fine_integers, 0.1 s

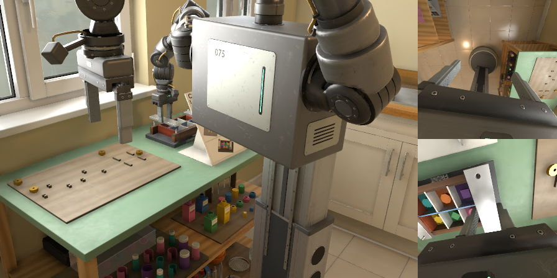R -147 -758 108, 0 0 -100, 98 22 0, 39. L 456 33 452, 0 0 -100, 0 -100 0, 110. Base. Camera 716 633 693, -58 -72 -38, -79 62 2
-14677,-75796,10847,-19588,-24527,-6,3930,45635,3336,45215,-31408,-2,12,11000,0,0,0

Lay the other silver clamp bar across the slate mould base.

-14674,-75781,10793,-19579,-24540,-3,2937,45614,3400,45219,-31414,-2,7,11000,0,0,-2
